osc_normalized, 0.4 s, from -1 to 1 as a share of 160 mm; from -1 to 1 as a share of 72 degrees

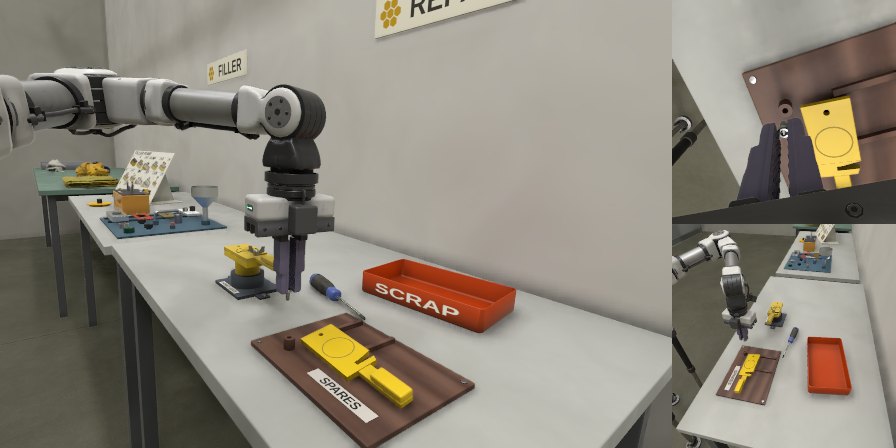R 591 -79 100, -1 1 -100, 96 -29 -1, 8. Base. Camera 237 -450 285, 76 62 -19, 64 -77 4

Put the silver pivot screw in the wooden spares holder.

[-0.022, -0.049, -0.056, 0.002, 0.001, -0.040, 1.00, 0.000, 0.000, 0.000]
